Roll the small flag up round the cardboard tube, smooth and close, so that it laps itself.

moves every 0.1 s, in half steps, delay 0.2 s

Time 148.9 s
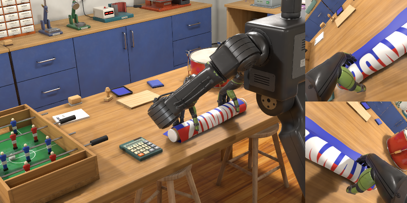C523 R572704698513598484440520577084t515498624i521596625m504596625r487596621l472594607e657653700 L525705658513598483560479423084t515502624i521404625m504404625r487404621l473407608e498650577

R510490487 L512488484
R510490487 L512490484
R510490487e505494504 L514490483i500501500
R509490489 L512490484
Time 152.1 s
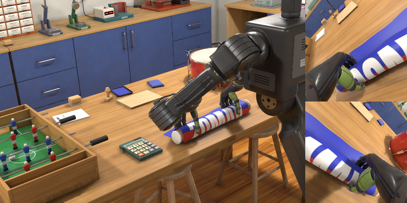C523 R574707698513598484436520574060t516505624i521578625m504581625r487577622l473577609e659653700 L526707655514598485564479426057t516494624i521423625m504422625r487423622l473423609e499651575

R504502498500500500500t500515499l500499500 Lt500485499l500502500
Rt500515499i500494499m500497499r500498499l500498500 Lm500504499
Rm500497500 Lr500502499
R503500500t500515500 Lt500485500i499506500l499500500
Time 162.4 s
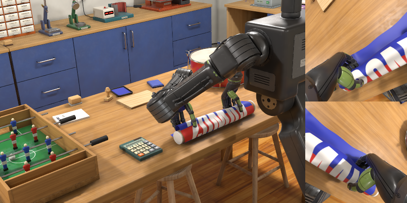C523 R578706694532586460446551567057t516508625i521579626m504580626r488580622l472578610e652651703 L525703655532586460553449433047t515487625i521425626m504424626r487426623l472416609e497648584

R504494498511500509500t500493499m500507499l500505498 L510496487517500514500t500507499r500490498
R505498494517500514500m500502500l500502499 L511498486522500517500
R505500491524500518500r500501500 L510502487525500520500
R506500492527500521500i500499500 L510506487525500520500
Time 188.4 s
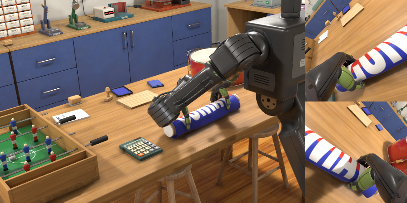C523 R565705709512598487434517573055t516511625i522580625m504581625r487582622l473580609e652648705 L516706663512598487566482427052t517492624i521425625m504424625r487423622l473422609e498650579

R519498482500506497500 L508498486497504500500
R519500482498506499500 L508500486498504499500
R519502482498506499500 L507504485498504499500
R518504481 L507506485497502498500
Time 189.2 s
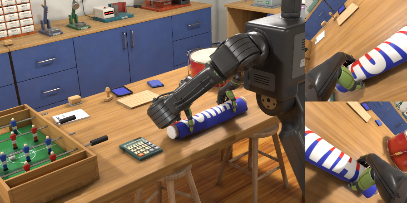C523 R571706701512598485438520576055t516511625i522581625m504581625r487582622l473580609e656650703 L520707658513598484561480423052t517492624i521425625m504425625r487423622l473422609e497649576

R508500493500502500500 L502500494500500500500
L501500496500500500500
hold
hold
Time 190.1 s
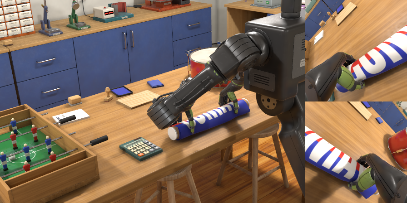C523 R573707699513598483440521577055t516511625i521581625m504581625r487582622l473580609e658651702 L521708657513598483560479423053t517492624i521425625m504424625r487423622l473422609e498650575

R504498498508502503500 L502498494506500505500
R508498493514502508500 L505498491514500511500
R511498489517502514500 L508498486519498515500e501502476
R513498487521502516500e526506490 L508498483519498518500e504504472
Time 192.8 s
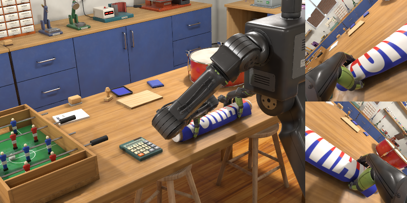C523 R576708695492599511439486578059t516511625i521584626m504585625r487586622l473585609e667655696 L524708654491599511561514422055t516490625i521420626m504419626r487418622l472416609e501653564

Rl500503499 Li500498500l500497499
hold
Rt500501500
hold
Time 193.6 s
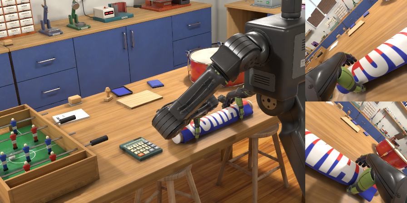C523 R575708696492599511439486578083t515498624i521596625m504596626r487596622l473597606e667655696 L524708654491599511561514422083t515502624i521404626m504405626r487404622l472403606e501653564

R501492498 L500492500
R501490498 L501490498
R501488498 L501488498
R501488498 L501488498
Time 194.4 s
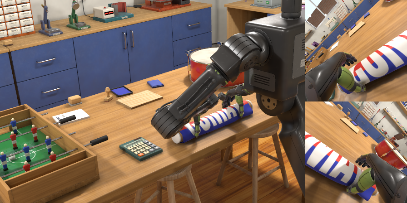C523 R575705695492599511439486578083t515498624i521596625m504596626r487596622l473597606e667655696 L524705654491599511561514422083t515502624i521405626m504404626r487404622l472403606e501653564

R500500503492500494500 L500500500491500493500
R498502506483500486500 L499502502481500485500
R495502506476500482500 L496502505476500482500
R498502503473500479500e471486521 L499504504475500480500e485486532
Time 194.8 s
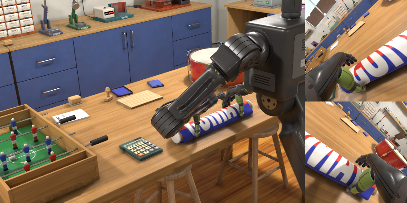C523 R575705695494599509439489579083t515498624i521596625m504596625r487596622l473597606e666654697 L523705653494599508561510421083t515502624i521405626m504404626r487404622l472403606e500652565

R500500497477500484500 L504502498479500481500
R506500492484500488500 L509500489485500486500
R514496483495500496500 L514496483495500496500
R517492478506500505500 L517492478504500505500
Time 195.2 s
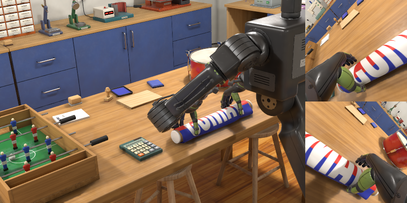C523 R575706696507599490439512579083t515498624i521596625m504596625r487596622l473597606e661652701 L524707654508599490561488422083t515502624i521405626m504404626r487404622l472403606e498650571

R520490478513502510500 L518490476511500511500
R519488479516502512500 L517488478517500514500
R517488478517500514500 L517488478517500514500
R517490478519500515500 L517488478519500515500
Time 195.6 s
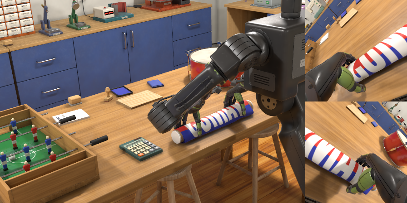C523 R578704692506600492440510579083t515498624i521596625m504596625r487596622l473597606e664652699 L527705649506600492561490421083t515502624i521405626m504404626r487404622l472403606e498650568

R517490478519500515500e523506487 L517490478519500515500
R518492476519500515500 L518492476519500515500
R518494476519500515500 L518494476519500515500
R518496476519500515500 L518496476519502515500
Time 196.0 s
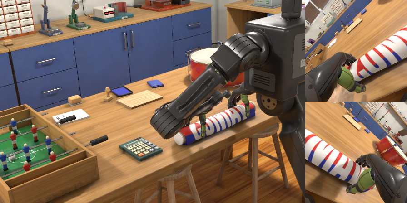C523 R581702688495600506439492579083t515498624i521596625m504596625r487596622l473597606e669654696 L530703645495600506561508421083t515502624i521405626m504404626r487404622l472403606e501652561

R518496476517500514500 L520496478517502514500
R517494478516500512500 L519496479516500512500
R515490481514500511500 L515492481516500512500
R511488486514500511500 L511488486514500511500e508502486
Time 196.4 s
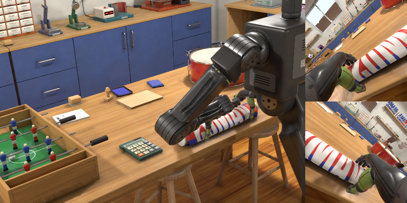C523 R585701683484597520441474577083t515498624i521596625m504596625r487596622l473597606e675656691 L533702641485597520559525423083t515502624i521404626m504404626r487404622l472403606e504654554

R506492492509500507500 L506492492509500507500e504500495
hold
L500500500
hold
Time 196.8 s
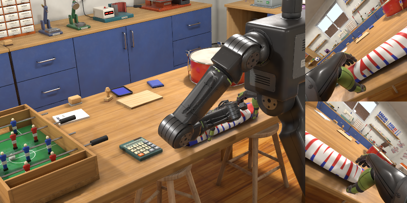C523 R587699680477593530443462573083t515498624i521596625m504596625r487596622l473597606e678658688 L536700638477593530557538427083t515502624i521404626m504404626r487404622l472403606e506654551

hold
hold
R500500500
R499500502 L500500500
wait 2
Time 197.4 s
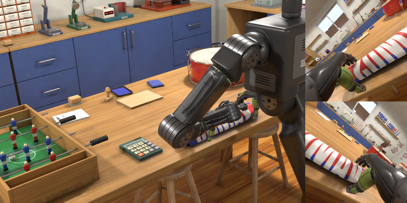C523 R587699680477593530443462573083t515498624i521596625m504596625r487596622l473597606e678658688 L535700638477593530557538427083t515502624i521404626m504404626r487404622l472403606e506654551

L500498500
hold
R498492503495500496500 L496492505495500496500
R491480511487500490500 L490480513487498490500
R488474521482498484500 L485474519481498485500
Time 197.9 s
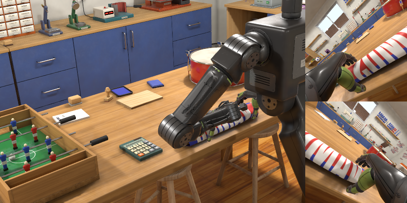C523 R587699681477593529443463574083t515498624i521596625m504596625r487596622l473597606e677658688 L535700638478593529557537426083t515502624i521404626m504404626r487404622l472403606e506654551

R487476530478498480500e476474540 L480476522476498482500
R489484534475498480500e478468541 L479482524475498480500
R493492535473500479500 L478490521473500479500
R499498534473500479500 L480496520473500479500
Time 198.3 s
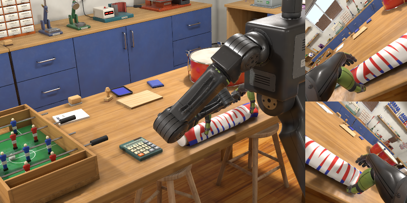C523 R584695685489598515439481577083t515498624i521596625m504596625r487596622l473597606e674654694 L532696642488598515561519423083t515502624i521404626m504404626r487404622l472403606e502652556

R500502533475498480500 L481500518475500480500
R499508530476498482500 L483506515478500480500
R500514523481500485500 L486514512481500482500
R500524513486500489500 L491524505484500488500e494494518
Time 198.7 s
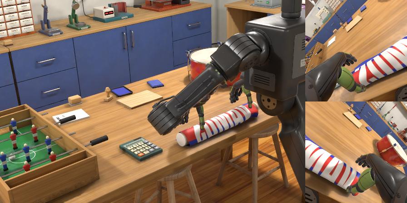C523 R584695692504600495438507578083t515498624i521596625m504596625r487596622l473597606e671648701 L528696646504600495562494422083t515502624i521404626m504404626r487404622l472403606e498649564

R502532504489500491500 L497532500489500491500e499500512
R504534498492500494500 L502534497494500495500
R504530495 L504530495
R502526497 L502526497
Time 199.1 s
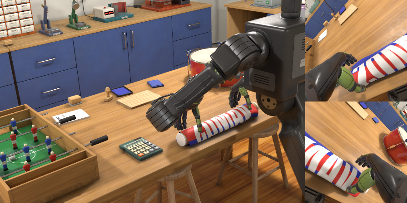C523 R585701695513598484439520577083t515498624i521596625m504596625r487596622l473597606e668647702 L526702647513598484561479423083t515502624i521404626m504404626r487404622l472403606e497648568

R502524497 L502524497
R502518497 L502516497
R501508498
L501500498
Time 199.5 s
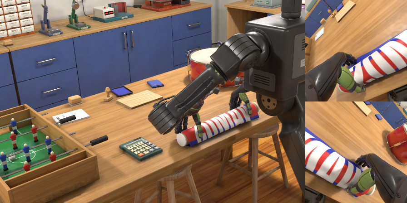C523 R585707694513598483439521577083t515498624i521596625m504596625r487596622l473597606e669649701 L527708646513598483560479423083t515502624i521404626m504404626r487404622l472403606e498650567

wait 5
R501498498
hold
hold
R502498497503500502500t500512500i500486500m500488500r500488500l500490503 L502498497502500501500t500486501i500511500m500511500r500511500l500510503
R504498495505500504500 L502498497505500504500l500511503
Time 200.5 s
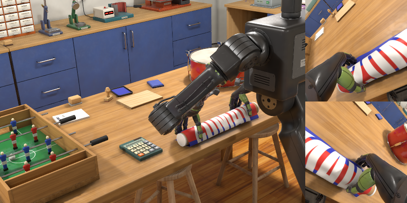C523 R585708694513598483439521577083t515498624i521596625m504596625r487596622l473597606e669649700 L527708646513598484561479423083t515502624i521404626m504404626r487404622l472403606e499650567

R506498492505500504500t500511500i500487500m500488500r500489500l500491502 L504498495505500504500t500488500i500510500m500512500r500511500l500509502
R506498492505500504500t500511500i500493500m500488500r500489500l500488500 L504498495503500502500t500491500i500511500m500512500r500511500l500511500
R505498494t500511500i500495500m500495500r500495500l500495500 L505498494503500502500t500491500i500510500m500505500r500510500l500505500
R505498494502500501500t500504500i500495500m500494500r500495500l500496500 L505498494i500505500m500506500r500505499l500504500
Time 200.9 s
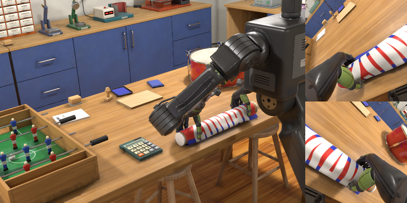C523 R586708693511598486439517577057t515510624i521581625m504582626r487583622l473586609e670650700 L527708646511598486561482423057t515489625i521417626m504417626r487416622l472415609e499651566

R505498494t500499499i500495500r501495500l500497500 L505498494502500501500t500498499i500501499m500502499r500504499l500505500
R505500494 L504498495t500494499i500504499m500503499r500501499
R504500495t500506500i500499500m500499499r500495499l500495500 L502498497t500488499i500506499m500503499r500502500
R502498497t501513500i499497500m500498499r500495499 Lt500486499i500506499m500503499l500504500
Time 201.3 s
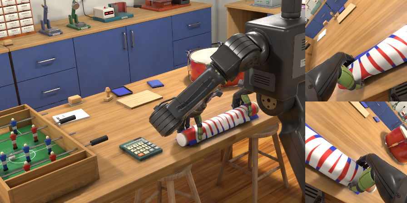C523 R586708692510599488439516577055t515507624i521577625m504577626r487577622l473578609e671650699 L528708645510599487561484422055t515492624i521422625m504422626r487421622l472422609e499651565

Rt501517499i499495499m500497499l500497500 Lt501486499m500504499l500501500
Rr500498500
Lr500502500
R503498500 Lt500486499
L500498497
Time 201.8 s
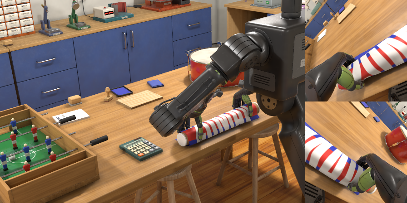C523 R587708692510599488438516577054t515507624i521576625m504577625r487577622l473576609e671650699 L528708644510599487561484422053t515491624i521423625m504422625r487421622l472422609e499651564

R504498501 L498498496
L496498495
R505498504
Rm500496499l499497500 Lt500486499
hold
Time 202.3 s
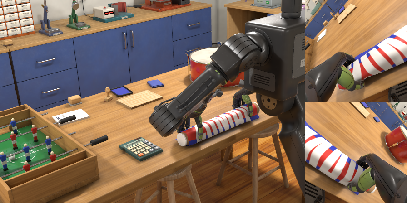C523 R587708692510599487438516577054t516507624i521576625m504577625r487577622l473576609e672650699 L528708644510599488561484422053t516491624i521423625m504422625r487421622l473422609e499651564

hold
Rl500498500
hold
hold
Rl499499500
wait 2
R504496501 L497496498
R504494501500502497500 L497494498498498499500
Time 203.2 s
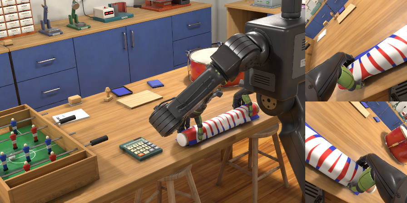C523 R587708692510599487438516577054t516508624i521576625m504577625r487577622l473577609e672650699 L528708644510599488560484422053t516491624i522423625m504422625r487421622l473422609e499651564

R504494501496502495500 L498492496495498496500
R504494501492502494500e491492511 L498492496491500495500
R506494499491504493500 L498494496488500493500
R508496496490504490500 L498496496489500491500
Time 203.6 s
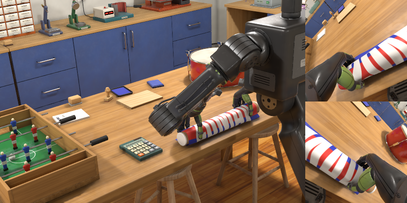C523 R587707692512598485439519577054t517508624i521576625m504577625r487577622l473577609e671649699 L528707644512598485560481422053t516491624i522423625m504422625r487421622l473422609e499650564

R509498495490504490500 L499498494489500491500
R509500495491504493500 L499500494489500491500
R511500493491504493500 L499498494489502494500
R512498494493504492500 L501498493491502495500
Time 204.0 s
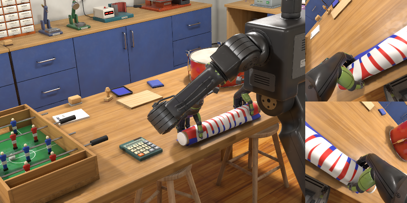C523 R588707690518596477441529576054t516508624i521576625m504577625r487577622l473577609e669649701 L529707643518596477558471424053t516491624i522423625m504422625r487421622l473422609e498650567

R511498493496504495500 L501498493494502495500
R511498493498504496500 L501498493495502496500
R511498493497504498500 L501500493
R509500495498504499500 L499500494497500500500
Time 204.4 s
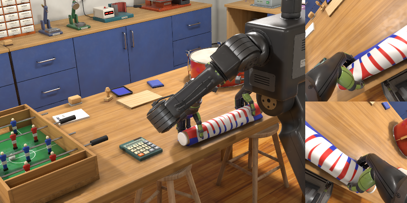C523 R590707688521594472444535575054t517508624i521576625m504577625r487577622l473577609e669649701 L529707643521594472554465424053t517491624i522423625m504422625r487421622l473422609e497649568

R508500496501504498500 L499500494
R507498498 L499498494499500502500
R506498499
hold
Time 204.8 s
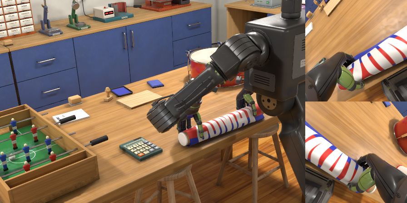C523 R591707687521593470446536576054t517508624i521576625m504577625r487577622l473577609e669649701 L530707642521593471553464424053t517491624i522423625m504422625r487421622l473422609e497649568

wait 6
R503500502 L498500496
R503502502 L498502496
hold
R504500501 L497502498
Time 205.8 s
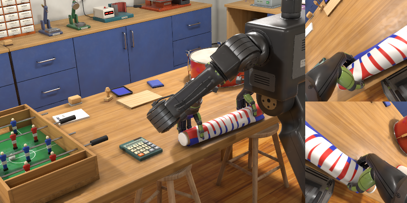C523 R591707687521593470446536576054t517508624i521576625m504577625r487577622l473577609e669649701 L530707642521593471553464423053t517491624i522423625m504422625r487421622l473422609e497649568

R504500501
hold
hold
hold
hold
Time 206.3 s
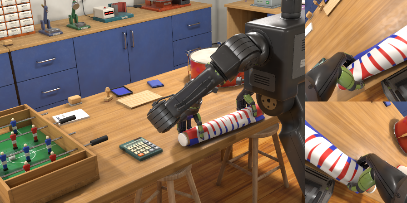C523 R591708687521593470446536576054t517508624i521576625m504577625r487577622l473577609e669649700 L530708642521593471553464423053t517491624i522423625m504422625r487421622l473422609e498649568

Rm500504500
Rm500505501
Ri500494500m500505501
Rm500505501
Rm500505500 L498498496
Rm500504500
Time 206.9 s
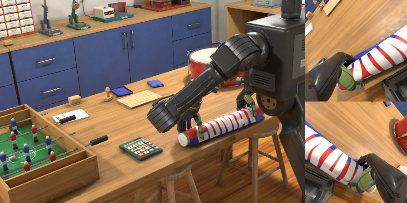C523 R591708687521593470446536576056t517508624i521577625m504581626r487578622l473577609e669649700 L530708642521593471553464423053t517491624i522423625m504422625r487421622l473422609e498649568

Rm500505500
Rm500505500
hold
Rm500505500
Rm500505500
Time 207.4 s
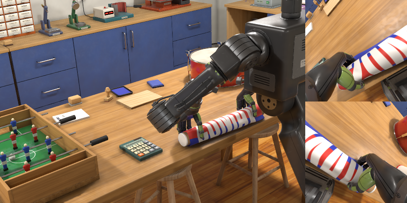C523 R591708687521593471446536576058t517508624i521577626m504586626r487578622l473577609e669649700 L530708642521593471553464423053t517491624i522423625m504422625r487421622l473422609e498649568

hold
Rm500505500
Rm500505500
Rm500505500
Rm500505500
Rm500505500
Rm500505500
hold
R503498502
R503496502
R504494501 L498498496
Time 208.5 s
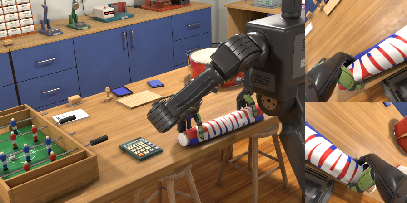C523 R591707687521593471446536576060t517509624i521577626m504590625r487578622l473578609e669649700 L530708642521593471553464423053t517491624i522423625m504422625r487421622l473421609e498649568

hold
hold
R503500502503502502500 L499500494505498504500
R504502501508502506500 L501500493508500506500
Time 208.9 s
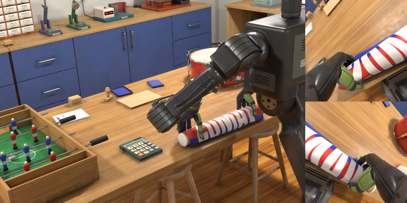C523 R591707687521593471446536576062t517509624i521577626m504594625r487578622l473578609e669649701 L530708642521593471553464423053t517491624i522423625m504422625r487421622l473421609e497649568

R504502498511502506500 L501500493508500509500e498496486
R504502498511502506500 L499500494510498510500
R503502500508502506500 L499500494508498506500
R503502502505500504500 L499500494505500504500
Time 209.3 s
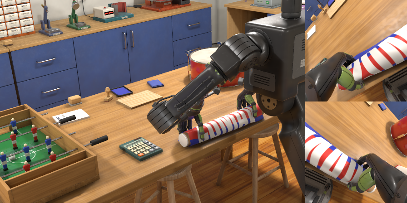C523 R591708687517596476445529578062t517509624i521577626m504594625r487578622l473578609e671649700 L530708642517596476555471422053t517491624i522423625m504422625r487421622l473421609e498649566

R503500502504500501500
R504500501503502500500
hold
hold
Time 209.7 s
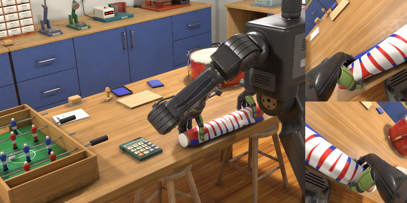C523 R591708687515597480443525579062t517509624i521577626m504594625r487578622l473578609e672650699 L530708641515597479555474421053t517491624i522423625m504422625r487421622l473422609e498649565

hold
R500498500t498494500i500515499m500496500r500515499l499511500 L501498498i499506500l500501500
Rt498487500i500524499m500501500r501521499l500521496 Lt498493500i499499500m500498500r500497500l499496501
R500496497t498484500i500523498m500502500r501522498 L503498500t498504501i500488501m500488501r500488500l499487499
R499496494t500493500i500507500r500507499l501506498 L506496499t499511500i500483500m501483500r500484500l500484497
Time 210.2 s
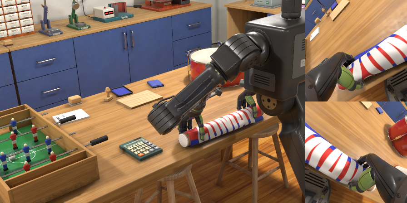C523 R591708687515597480444525579067t516507624i521585626m504592625r487586622l472585609e672650699 L530708641515597479555474421053t517491624i521423625m503422625r487421622l473421609e498649565

R499496494i500498500r500499500l500499501 L504494498t499513500i500485500r500487499l501490498
R501494496502500501500t500503500i500495501m500501500 L502496497502500501500
R504494495506500505500l499500500 L504496495506500505500t500503500i500498500m500498500l500498499
R506494495513500510500t500501500r500499500 L505494494513500510500
